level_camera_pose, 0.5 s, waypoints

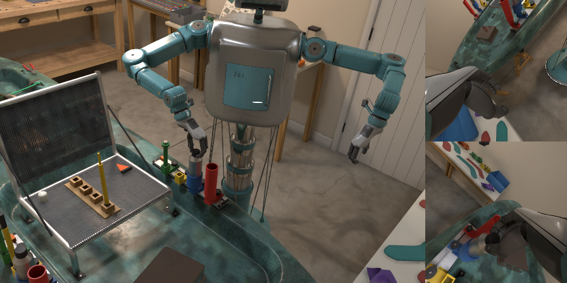R -6 866 1222, 0 100 -1, 73 -1 -68, 24, tips 16 26 124, 24 65 125, 6 65 126. L 594 820 1191, 24 95 19, 75 -31 59, 40, tips 15 -19 124, 24 -74 125, 6 -74 126. Base. Camera 1066, 4 55 83, 100 -6 0
R499716556500600499573499432024t500500500i500500500m500500500 L649705548524595519575469559040t500500500i500500500m500500500 B500500500

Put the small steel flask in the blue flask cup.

R499720556500600499573499432022 Lt500499500m500501500
